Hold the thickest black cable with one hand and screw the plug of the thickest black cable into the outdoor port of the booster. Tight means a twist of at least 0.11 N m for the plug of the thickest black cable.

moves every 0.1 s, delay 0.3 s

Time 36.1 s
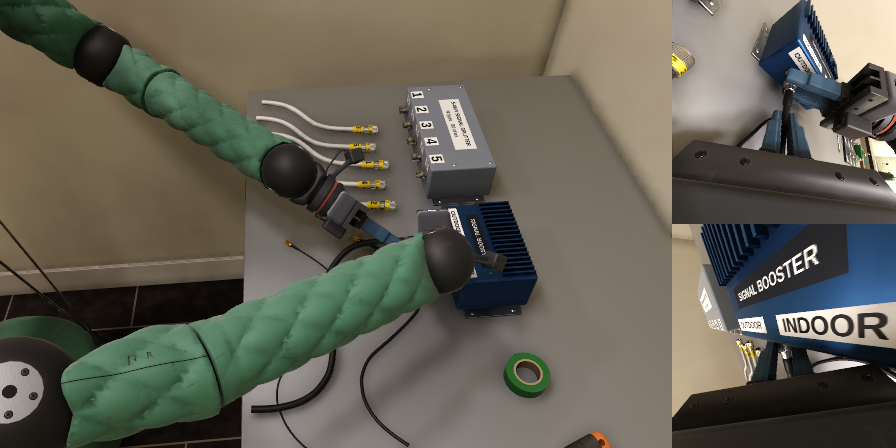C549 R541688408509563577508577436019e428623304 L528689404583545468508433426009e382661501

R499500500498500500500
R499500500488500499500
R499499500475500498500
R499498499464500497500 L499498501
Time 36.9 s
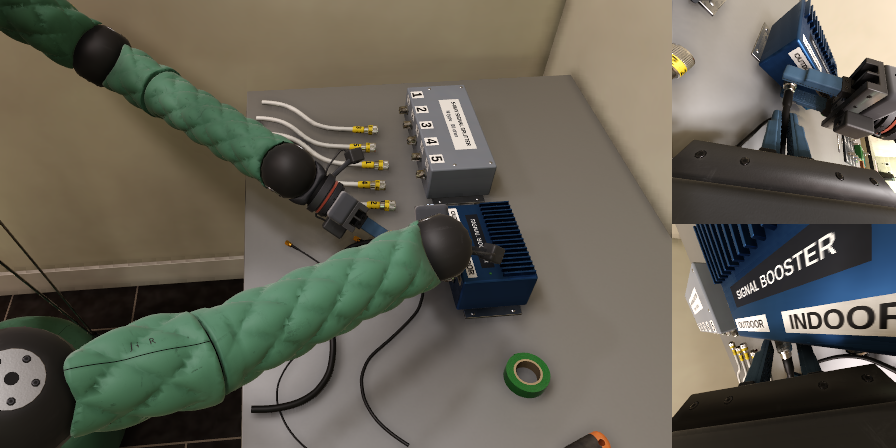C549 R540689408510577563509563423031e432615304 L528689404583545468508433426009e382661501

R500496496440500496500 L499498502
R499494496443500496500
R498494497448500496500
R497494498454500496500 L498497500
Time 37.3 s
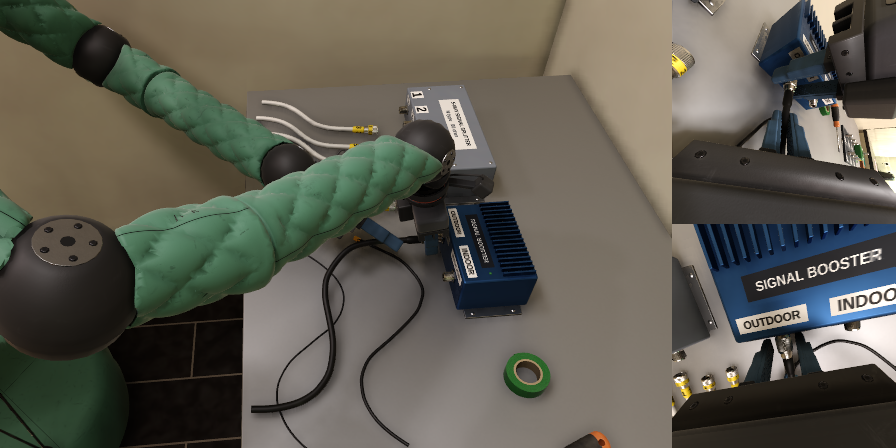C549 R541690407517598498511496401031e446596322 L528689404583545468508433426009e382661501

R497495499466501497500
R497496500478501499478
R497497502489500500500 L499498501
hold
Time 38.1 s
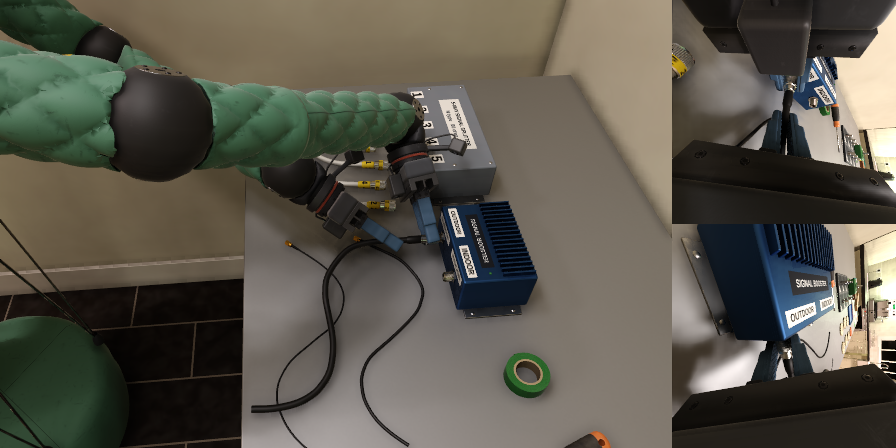C549 R541688405526555421506417444019e452594366 L528689404583545468508433426009e382661500

R497500501514500501500
R497501501528500503500
R497502501541501504500
R496502502548501504500e489505430 L499498500
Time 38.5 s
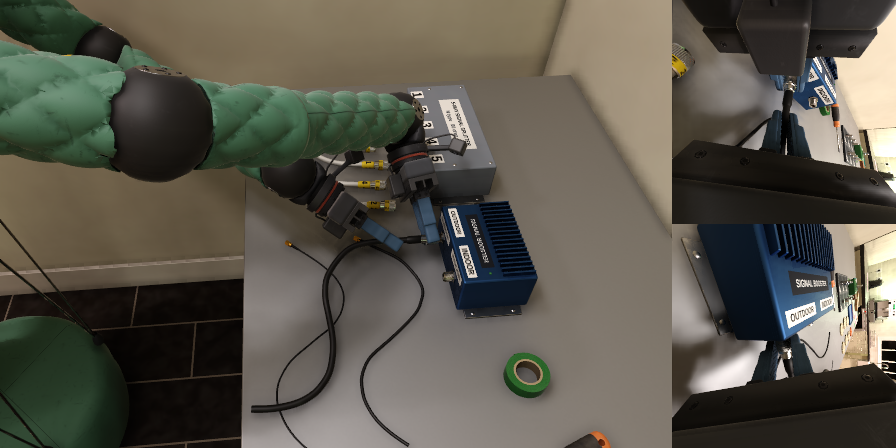C549 R541688405526556421506418443019e452594365 L528689404583545468508433426009e382661500

R496503503553501505500e481516427
R496502505557500505500e473528427
R496501506556501505500e468542440 L499498501
R496499506553501505500
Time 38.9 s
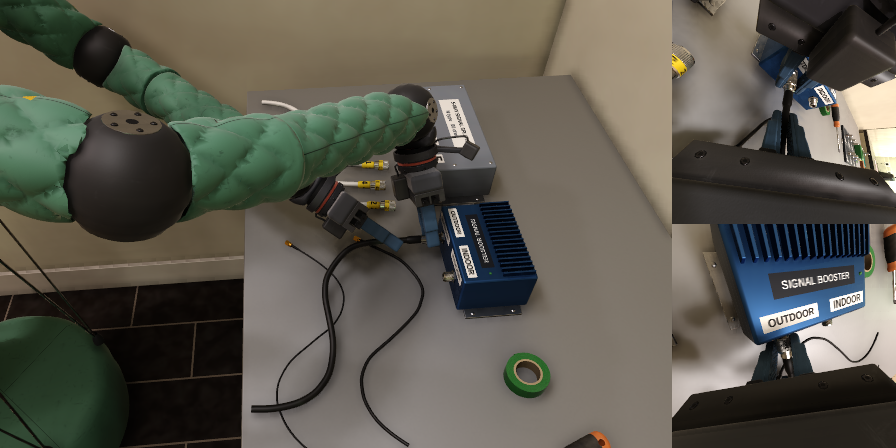C549 R541689406522589460510458410019e451591339 L528689404583545468508433426009e382661500

R496498506550501504500
R497497506546501503500 L499497502500500499500
R497497505538501503500
R498497504526501502500
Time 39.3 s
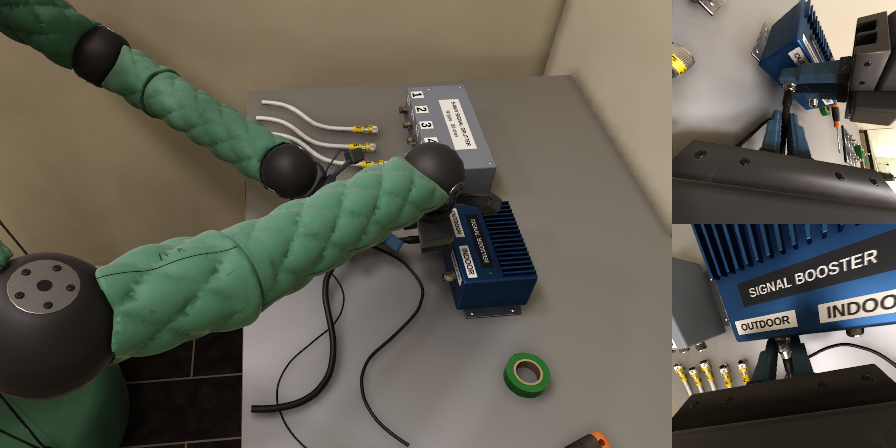C549 R541689407512592537511536407019e438604309 L528689404583546468508433426009e382661501

R498498503515501501512
R498498503507501501500 L499498502
hold
R498498501500500500500 L499498501
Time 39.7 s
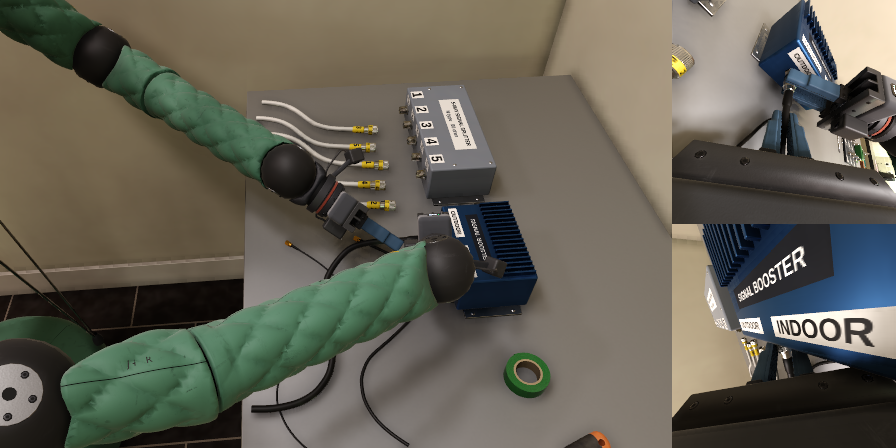C549 R541688408509560580507579440019e427624304 L528689404583545468508433426009e382662501

R499500499493500499500
R499500499480500499500
R499498500468500498500
R499499499459500497500
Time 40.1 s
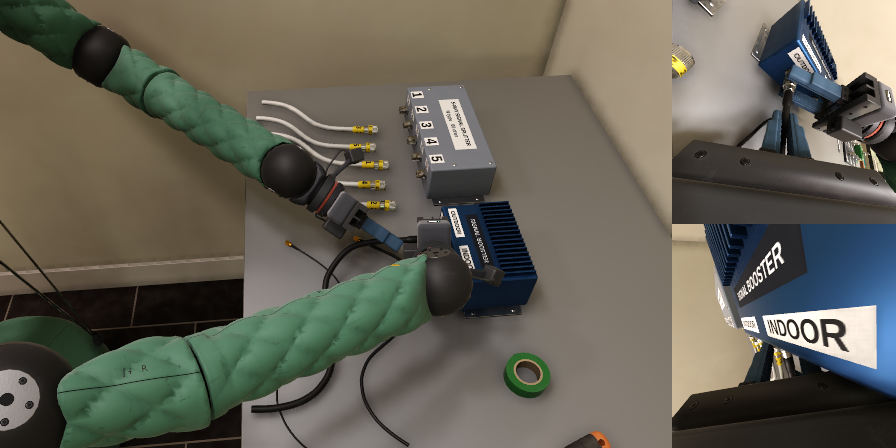C549 R540688409508555583506583445031e426626305 L528689404583545468508433426009e382661500

R499500498454499496500
R499499497449499496500
R499498496443500496500
R500497496442501496500
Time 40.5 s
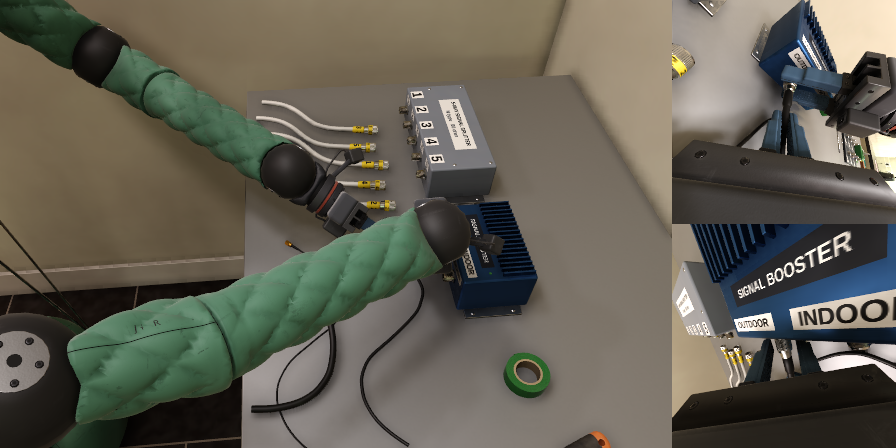C549 R540690408511582556509555417031e434610305 L528689404583545468508433426009e382662500

R500495497442500495500e529490599
R498495497446500496500e517505597
R497495498451500497500
R497494499461500497500 L499497500
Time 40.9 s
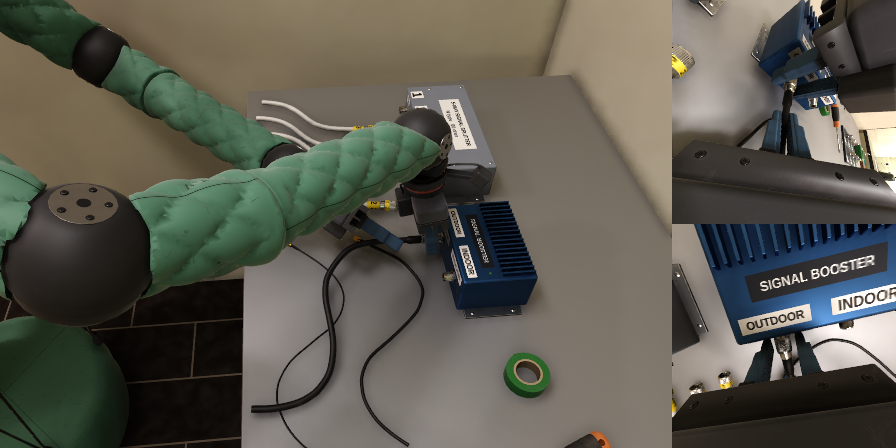C549 R541690406519597485511483402031e448592328 L528689404583545468508433426009e382662500

R496495500473500498478
R496498500485501500500
R496499502 L499498501
R497499502498500500500
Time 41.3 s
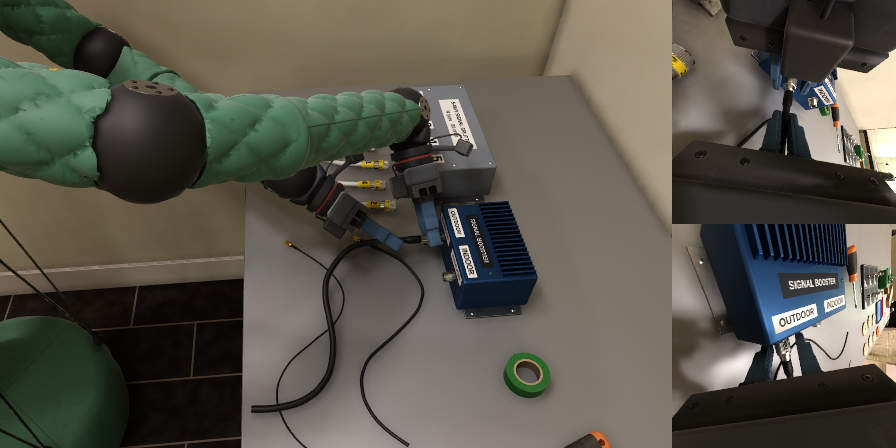C549 R542688405525566429507426434031e452592359 L528689404583545468508433426009e382662500

R497498500
hold
hold
R498499501513500501500
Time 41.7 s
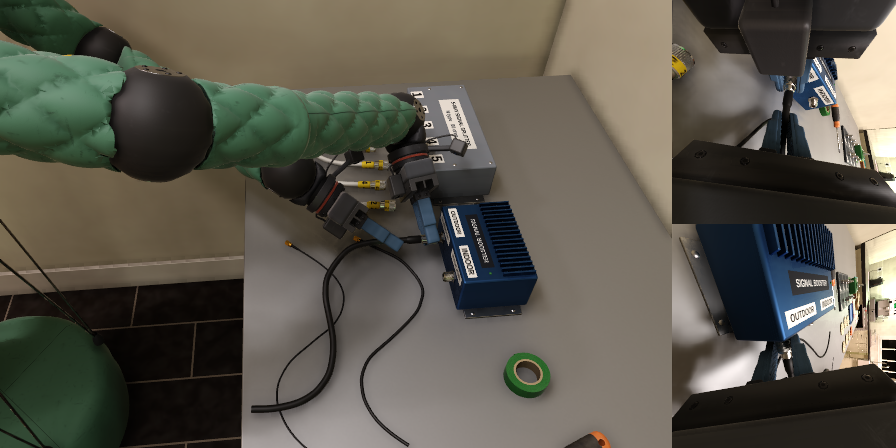C549 R541688405526555421506417444019e452594366 L528689404583545468508433426009e382662500

R498500502527500502500
R497502501541500504500e497493441
R497502502548500504500 L499498500
R497502504553501505500
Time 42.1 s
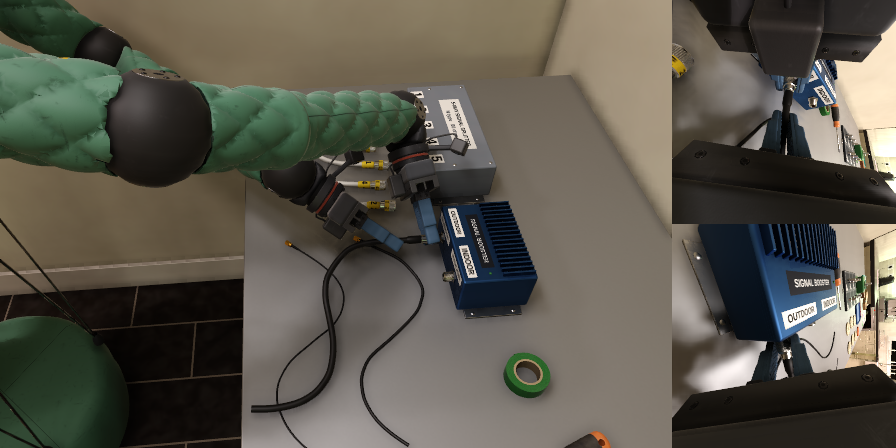C549 R541689405525564428507424435019e452593363 L528689404583545468508433426009e382662500

R496501505556501505500 L499498501
R496500506556501505500
R496499506553501504500
R497497506550501504500
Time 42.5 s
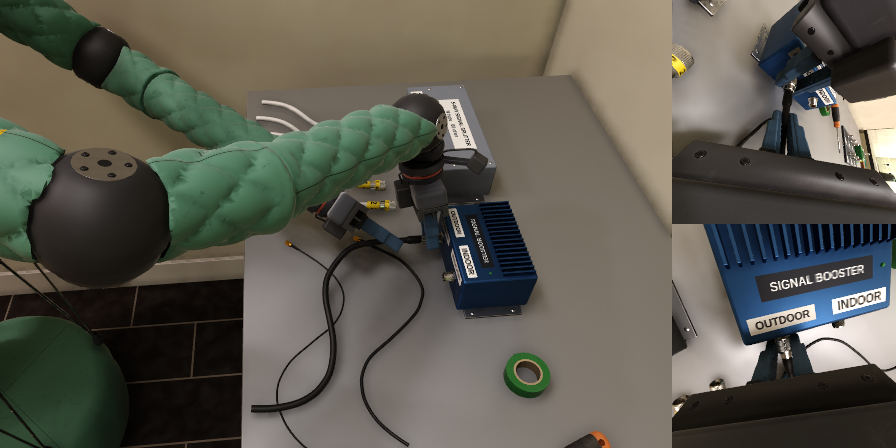C549 R541689406518598488511485402019e449591331 L528689404583545468508433426009e382662500

R497497506547501504500 L499497502
R498496505539501503500
R498497504528501502500
R498497503517501501512 L499497502
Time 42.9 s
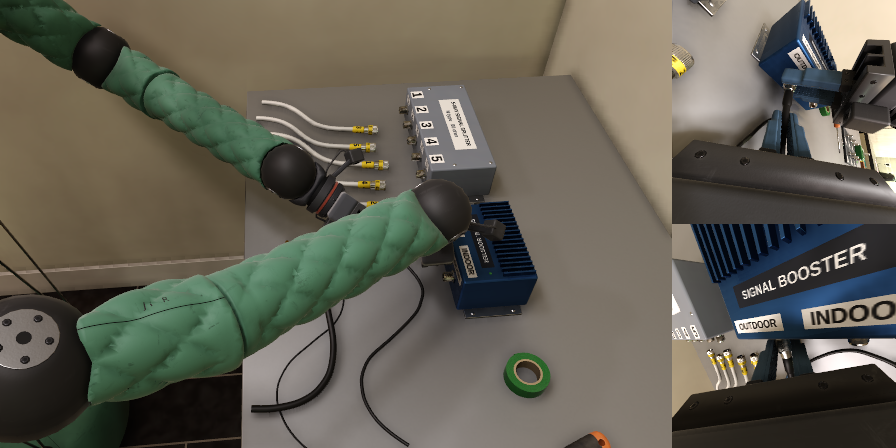C549 R541689408510581558509558419019e435609306 L528689404583545468508433426009e381662500

R498498502508501500500
hold
R499498500 L499498501
R499499500494500500500
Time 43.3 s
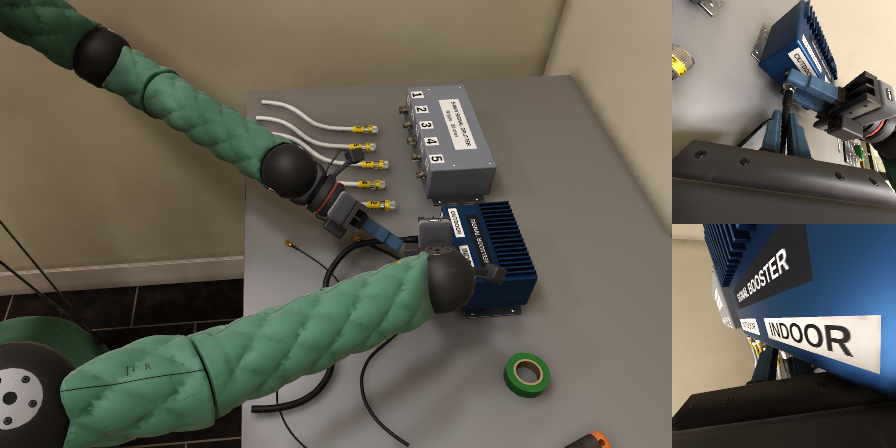C549 R541688408508555583506583444022e427625304 L528689404583545468508433426009e381662501

R499500500481500499500
R500499500469500498500
R499498499461500497500
R498499498457500497500
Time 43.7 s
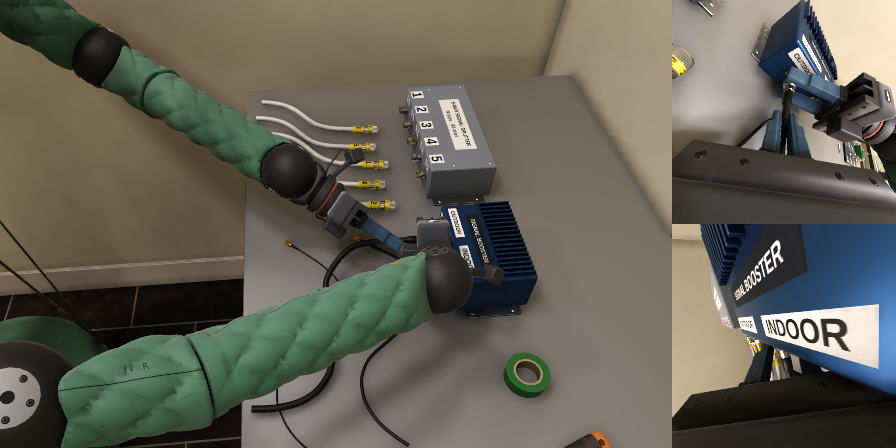C549 R540689408508559580507580440031e427625304 L528689404583545468508433426009e382662500

R499499497451500496500
R499499496444500496500
R499497497441500496500
R499495497441500496500 L499498502
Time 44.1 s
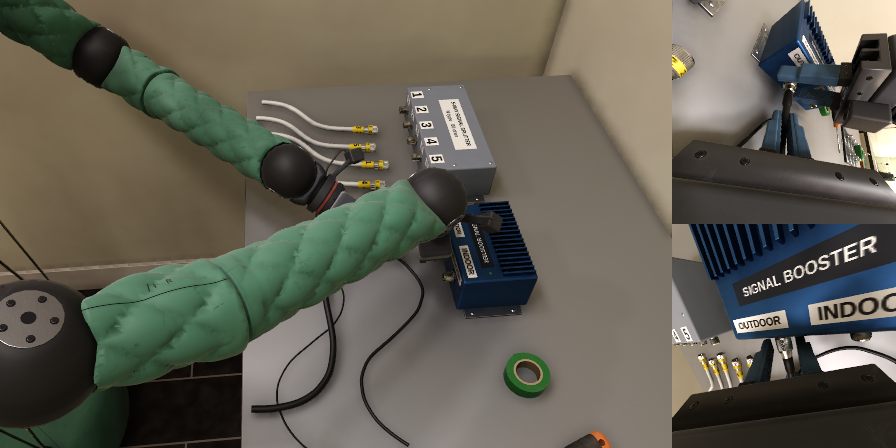C549 R540690408513592537510536407031e437605307 L528689404583545468508433426009e382662500

R499495497446500496500e520501599
R498494498451500496500
R497496498459500497500 L499498500e507494496
R497495500471500498500
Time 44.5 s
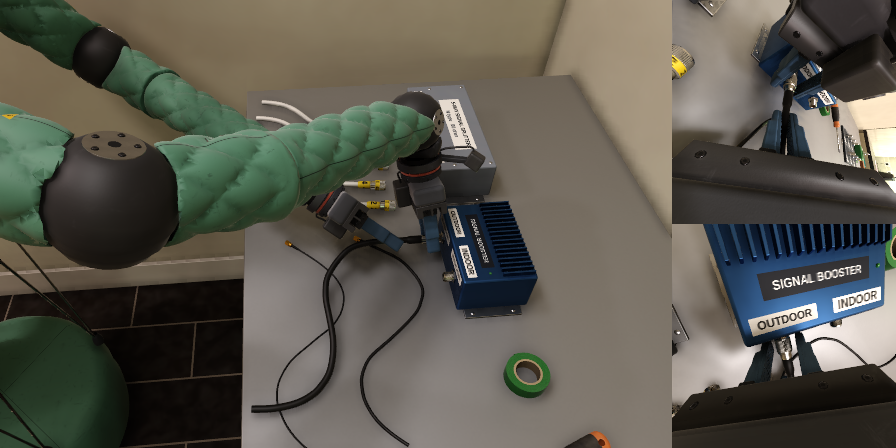C549 R541690406521590461510458410031e450590335 L528689404583545468508433426009e382662500

R496497502483500499478 L499497501
R496499502492500500500
hold
R497499499
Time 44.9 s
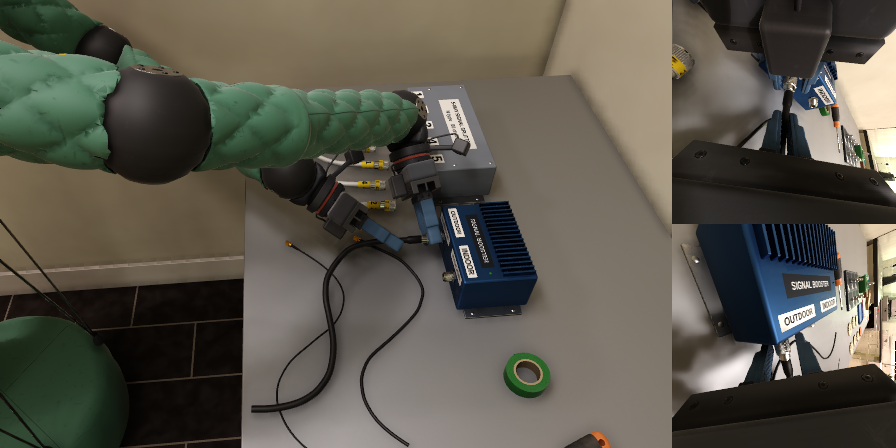C549 R542688405526558423506419441031e452592362 L528689404583545468508433426009e382661500

hold
hold
R497500500507500501500
R497501501519500502500 L499498502
R497502500533500504500e499495454 L499497501
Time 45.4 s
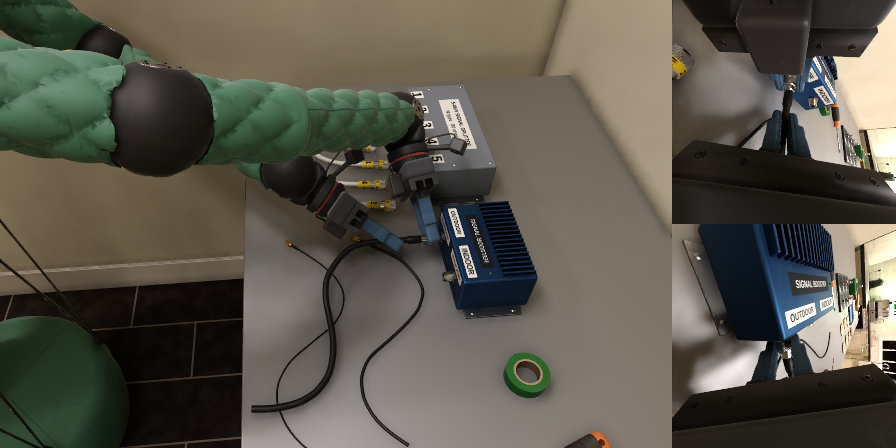C549 R541688405526555421506417444019e452593367 L528689404583545468508433426009e382661500

R497503501544500504500
R496503502550501505500
R496503504555501505500
R496502505556501505500e472533432
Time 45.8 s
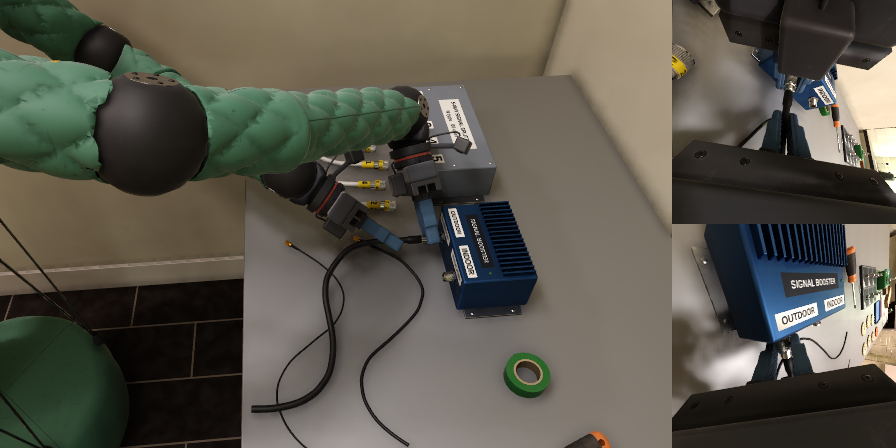C549 R541688406525574438509434425019e452590353 L528689404583545468508433426009e382661500

R496501506554501505500
R496499506550501504500
R497498506547501504500 L499498502
R497497506543501503500
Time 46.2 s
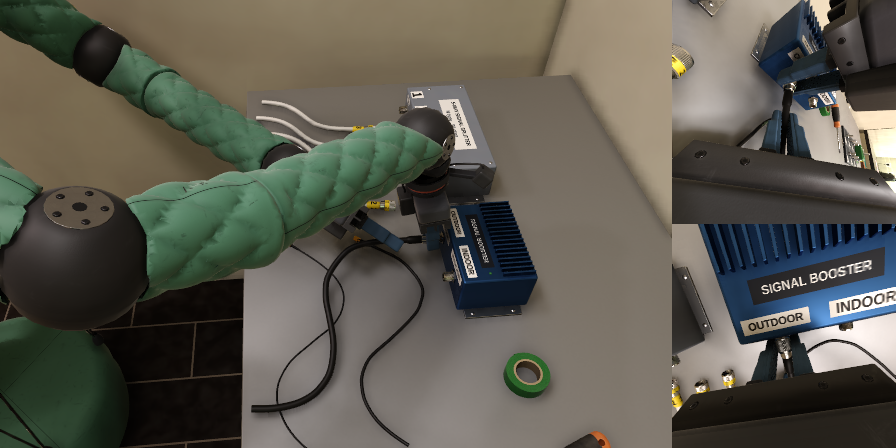C549 R541689407516598508512507401019e445595318 L528689404583545468508433426009e382661501

R497497505535501502500
R497497504524501502512 L499497502
R498498503513500501500
hold
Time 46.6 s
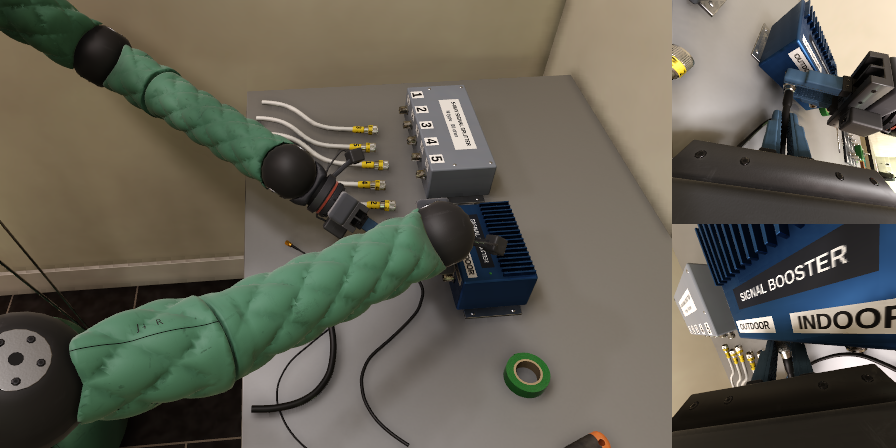C549 R541688408509572568508568427019e432615304 L528689404583545468508433426009e382661501

hold
R499499500 L500498501
R499500500489500500500
R499500500476500499500 L499498501
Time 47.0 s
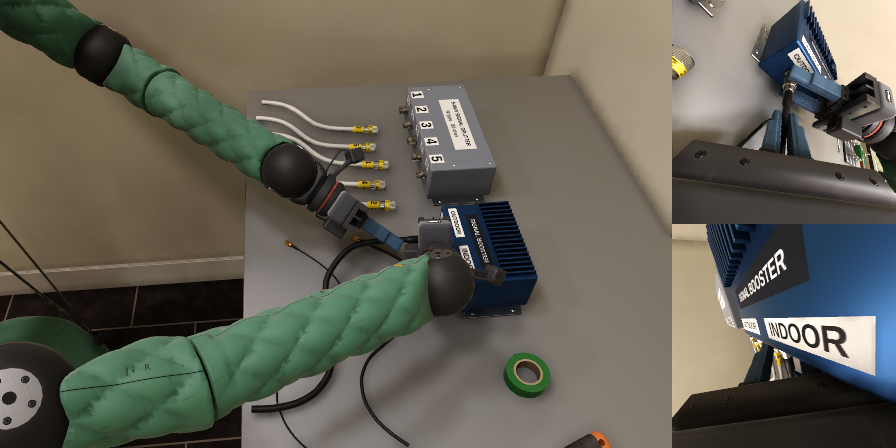C549 R541688409508555583507583445031e427625304 L528689404583545468508433426009e382661501

R499497500465500497500
R498499498458500496500
R499499498454500496500
R499499497448500496500
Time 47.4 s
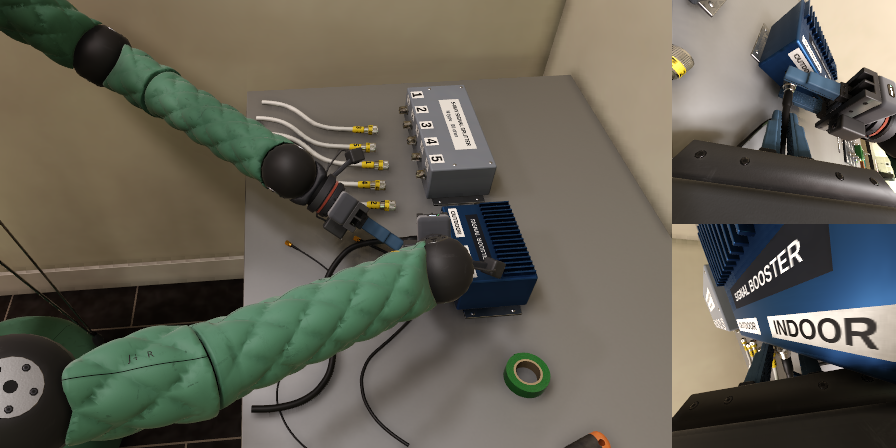C549 R541689409509566574507574433031e430619304 L528689404583545468508433426009e382661501

R499499496443500496500 L499498502
R500496497441500496500
R500495496443500496500e524495598
R498494497447500496500
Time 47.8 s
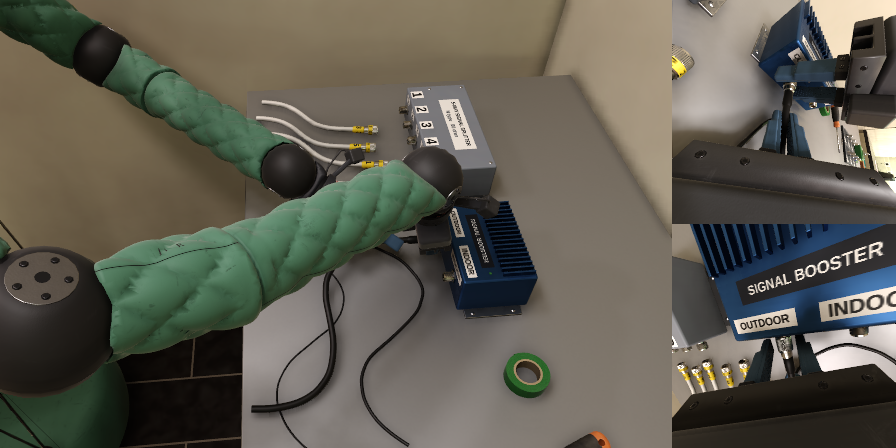C549 R540690407515596522511520403031e442597314 L528689404583545468508433426009e382661501

R497495498453500497500 L499498500
R497494500464501497500
R497495502475500498478 L499498501
R497497502486500499500
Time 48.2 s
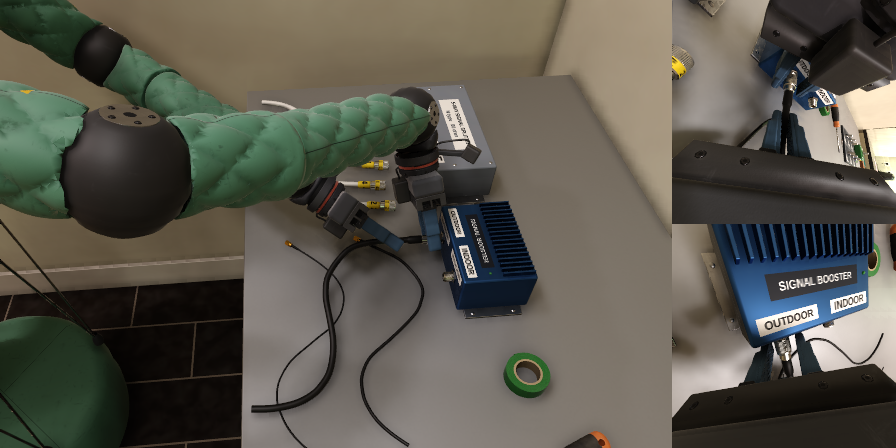C549 R541690405523582448509445417031e452589346 L528689404583545468508433426009e382661500

hold
R497498499 L499497500
R497498500502500501500
R497500500512500502500 L499498501
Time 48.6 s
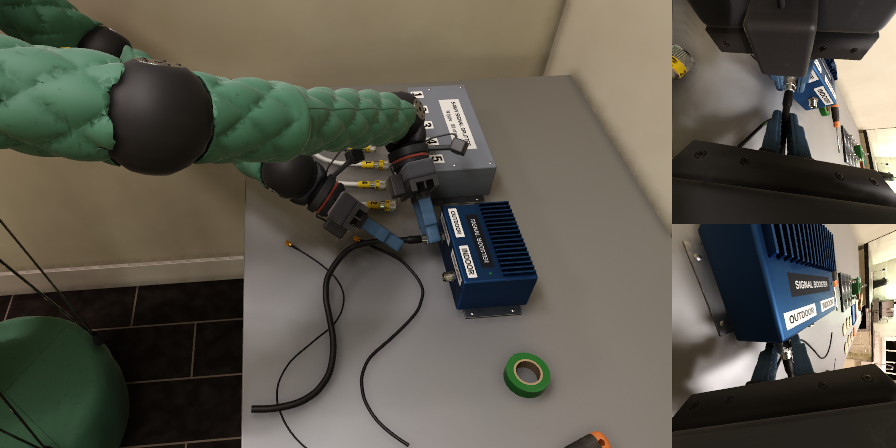C549 R542688405526556421506418444019e452592367 L528689404583545468508433426009e382661500

R497500501525500502500
R496502501538501504500e498494447 L499498501
R496502502547501504500e492499431
R496502503552501505500e483513424
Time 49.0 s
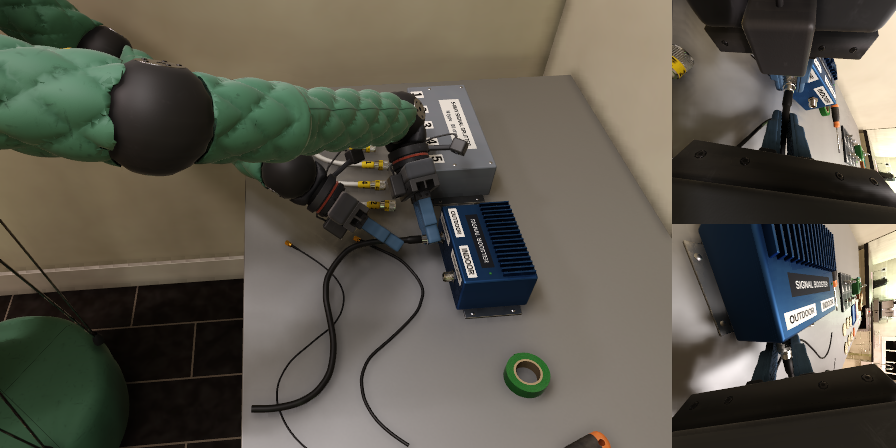C549 R542688405526560425507421439019e452591363 L528689404583545468508433426009e382661500

R495502505556501505500e476529426
R496501506556501505500
R496499506551500504500
R496498506549500504500
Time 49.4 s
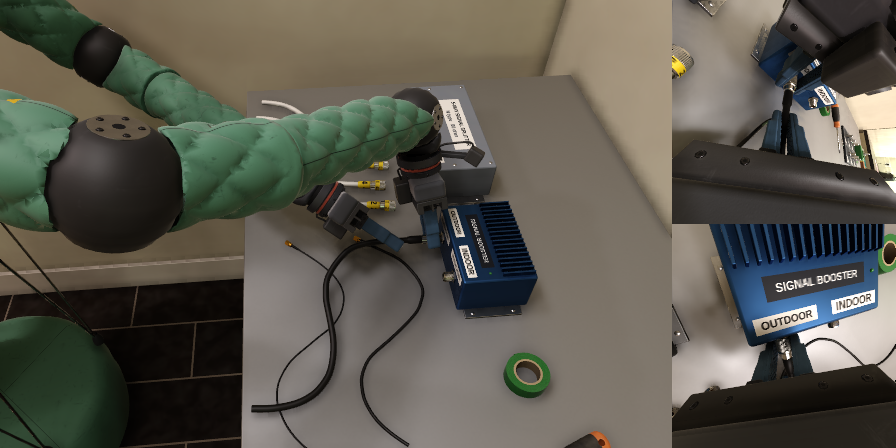C549 R541689406520595475511472405019e450589333 L528689404583545468508433426009e382661500

R496497506546501504500 L500497502
R497497505542501504500
R497497504531501503500
R497498504519501501512
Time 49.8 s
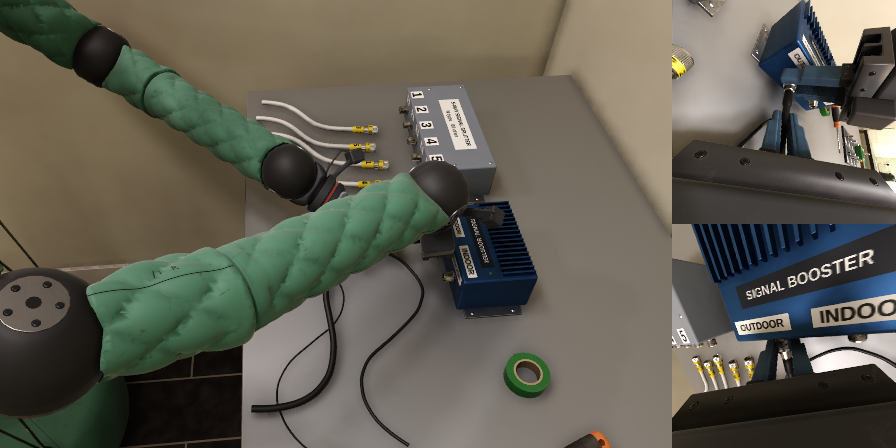C549 R541689408512587548511547412019e437605307 L528689404583545468508433426009e382661501

R497498503
R497498502503500500500
hold
L500498501
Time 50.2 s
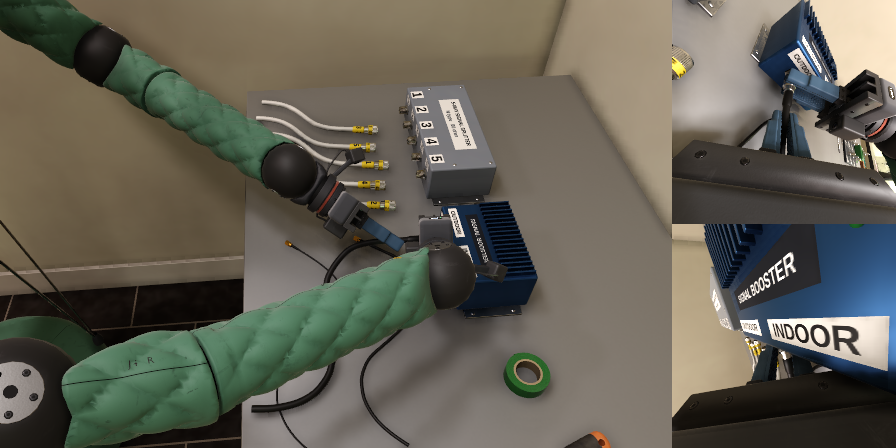C549 R541688408509557582507582443019e428623304 L528689404583545468508433426009e382661501

hold
R499499500 L499498501
hold
hold
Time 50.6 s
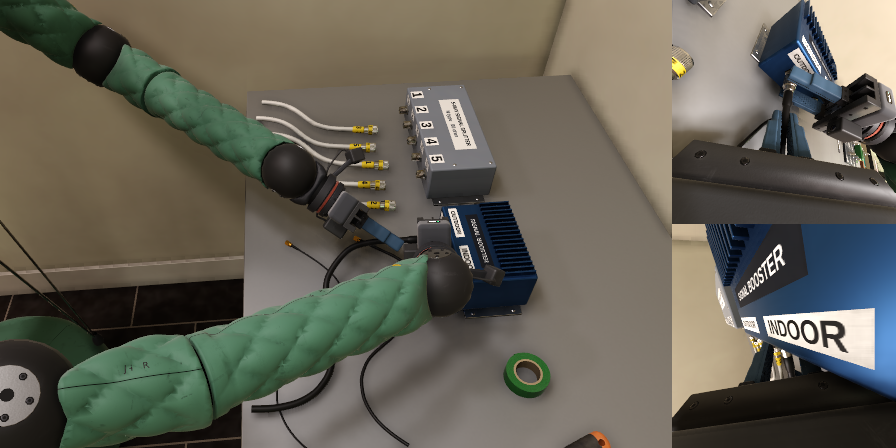C549 R541688409509555583507583445031e427625304 L528689404583545468508433426009e382661500

R499498501487500499500
R499499500473500498500
R500497500462500497500
R498501499457500497500
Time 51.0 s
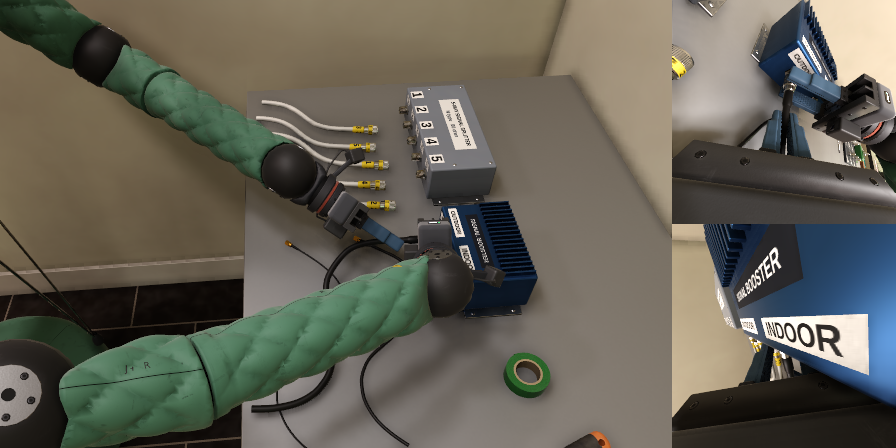C549 R541688408508555583506583445031e427625304 L528689404583545468508433426009e382661500

R498499499452500497500 L500498502
R499499496447500496500
R500497496442500496500
R500496496441500496500
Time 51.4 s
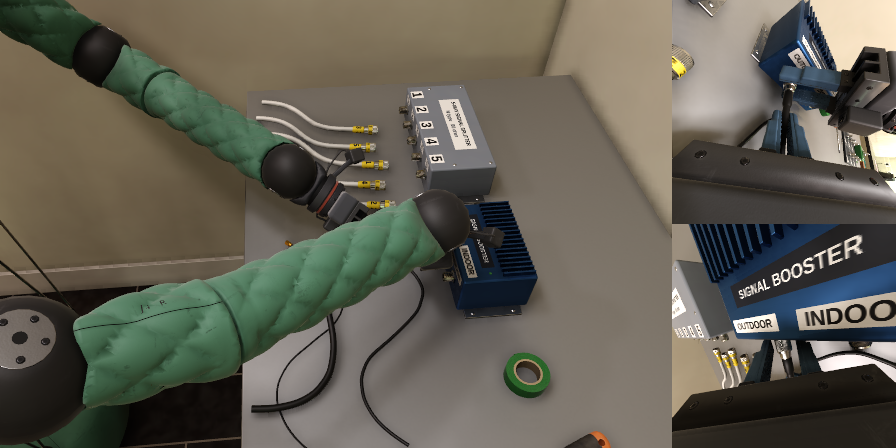C549 R541690408512586550510549413031e437605307 L528689404583545468508433426009e382661501

R499495497442500496500e521502599
R498494497447500496500e512517597 L499497501
R497495498454500497500
R498494500466500497500 L499498500
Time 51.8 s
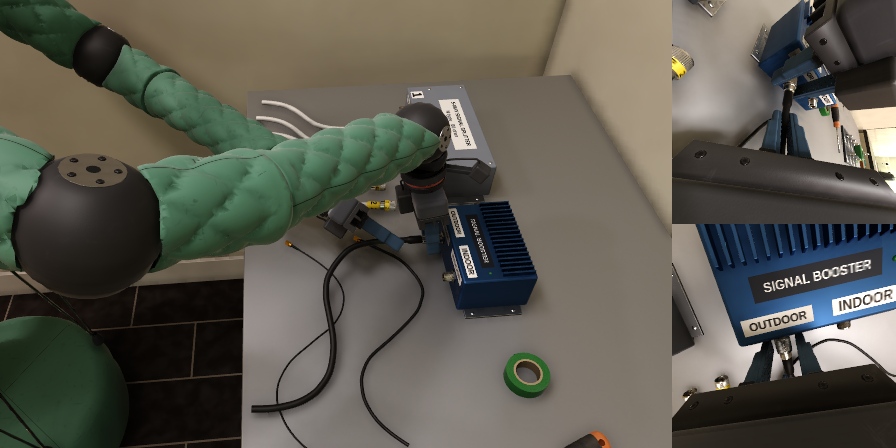C549 R541690406519596478511476404031e450588332 L528689404583545468508433426009e382661500

R496496501478500498478 L499498500
R496498502488500499500 L499497501
hold
R497498500 L499498501
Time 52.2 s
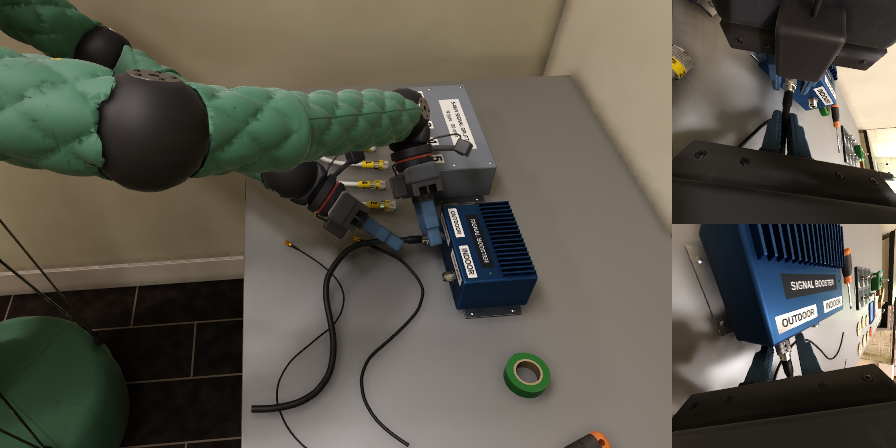C549 R542688405525563427507423436031e452591361 L528689404583545468508433426009e382661500

R497498500503501501500
R497500501514501502500
R497501502528500503500
R497502502540500503500e496494440
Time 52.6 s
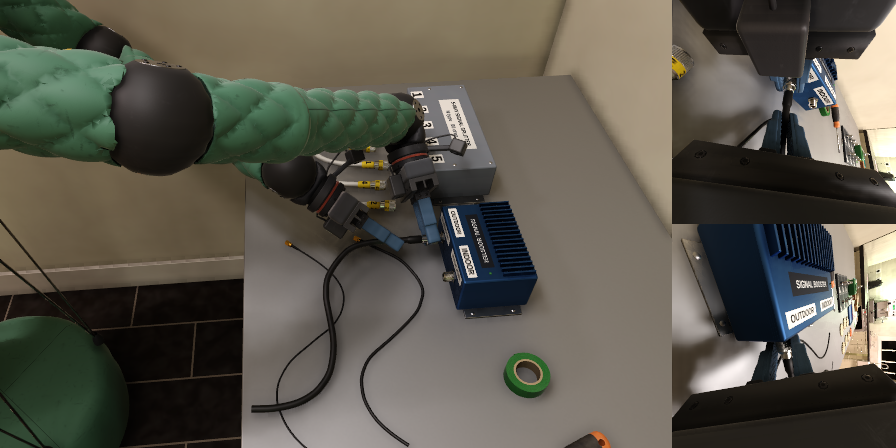C549 R541688405526555421506417444019e452593367 L528689404583545468508433426009e382661500

R497502502548500504500 L500498500
R496502504554501505500
R496501505557501505500 L500498501
R496500506555501505500
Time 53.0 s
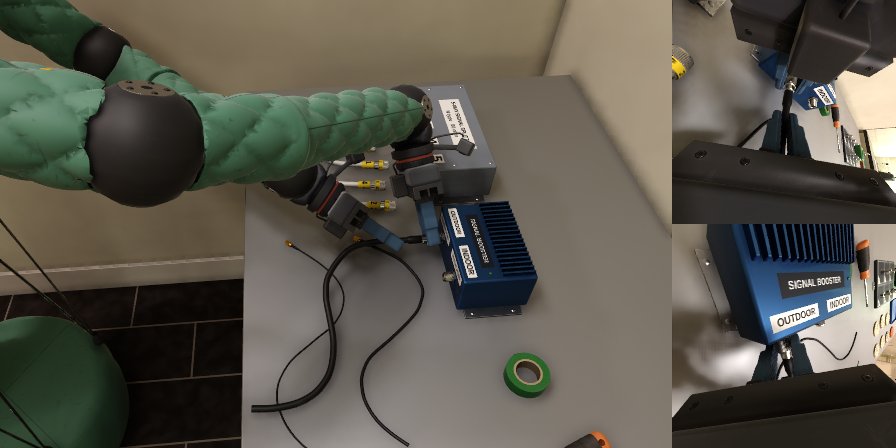C549 R541689405524580445509442419019e452589349 L528689404583545468508433426009e382661500

R496499506551501504500
R497498506547501504500 L499497502
R497497506545500504500 L499497503
R497497505538501503500 L500498502
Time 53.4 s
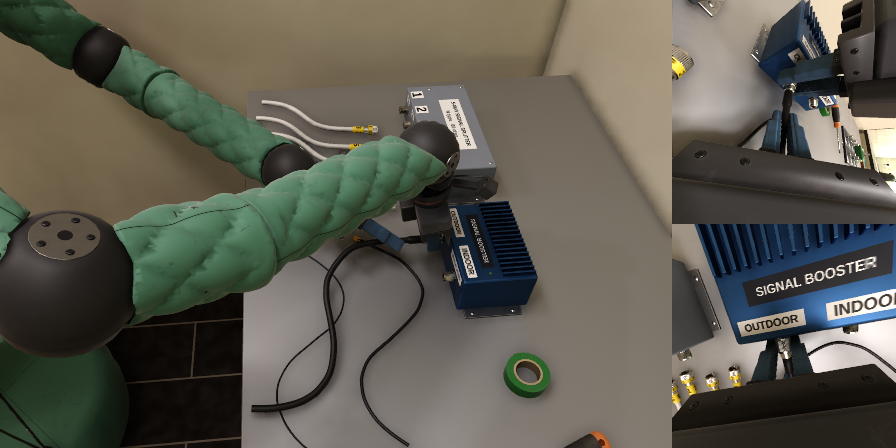C549 R541689407515597520511518402019e443598315 L528689404583545468508433426009e382661500

R498497504529501502500
R498497503517501501512
hold
hold
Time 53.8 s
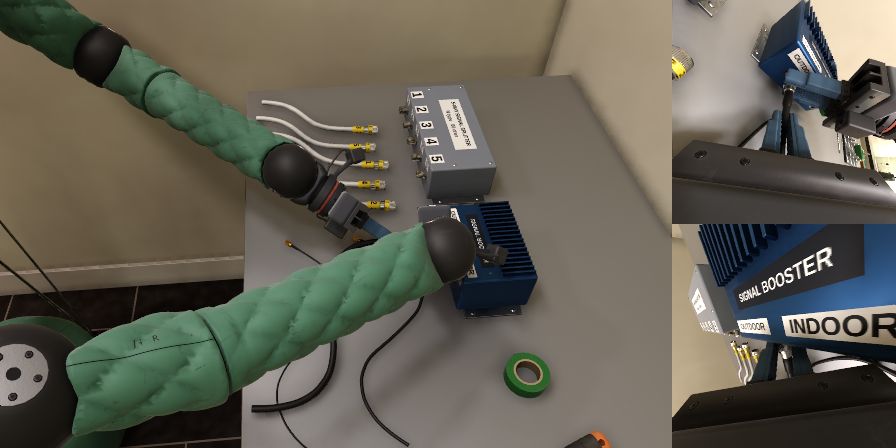C549 R541688408509567574508574433019e430619304 L528689404583545468508433426009e382662501

hold
R499500500494500500500 L500498501
R499501500482500499500
R499500500469500498500
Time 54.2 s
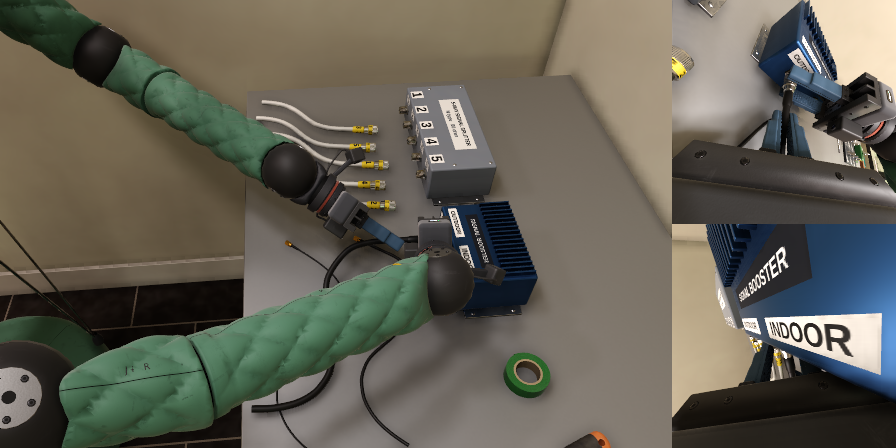C549 R541688409509555583506583445031e427625304 L528689404583545468508433426009e382661500

R499499499461500497500
R499499498456500496500
R498499497451499496500
R499498496444499496500
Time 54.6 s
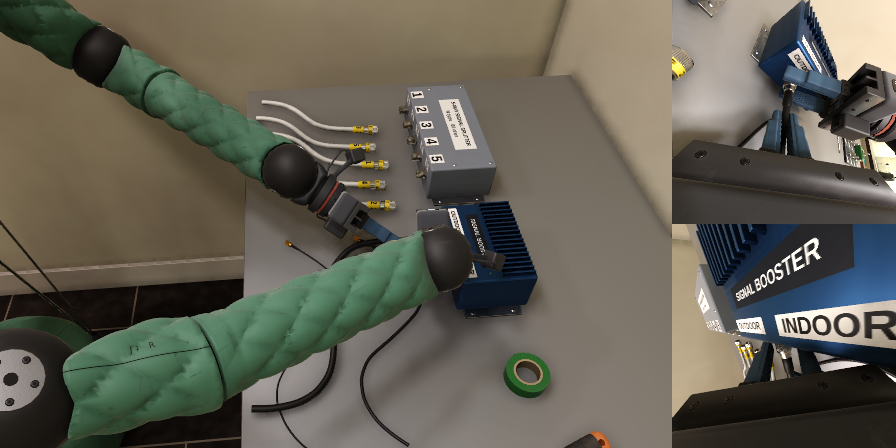C549 R541689409510572569508568427031e431616304 L528689404583545468508433426009e382661500

R500497496441500496500
R500496496441500495500 L500498502
R499495496446501496500e518506597
R498494498450501496500e509519596
